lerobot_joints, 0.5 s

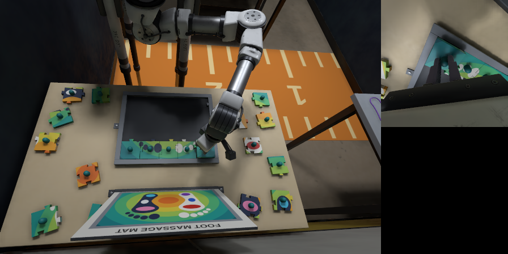R joints -84 101 91 111 80 85 -68, 646 219 51, 0 -1 -100, 67 -74 0, 17. Torso joints 553. Base. Camera 880 69 711, -43 13 -89, 5 99 12
{"j1.pos": -84.5, "j2.pos": 100.9, "j3.pos": 91.3, "j4.pos": 111.3, "j5.pos": 79.7, "j6.pos": 84.8, "j7.pos": -68.2, "grip.pos": 15, "t1.pos": 553.1, "forward.pos": 0.0, "left.pos": 0.0, "turn_left.pos": 0.0}

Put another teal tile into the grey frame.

{"j1.pos": -84.4, "j2.pos": 100.1, "j3.pos": 92.6, "j4.pos": 111.6, "j5.pos": 81.0, "j6.pos": 83.8, "j7.pos": -68.6, "grip.pos": 0, "t1.pos": 553.1, "forward.pos": -0.2, "left.pos": 0.0, "turn_left.pos": 0.0}
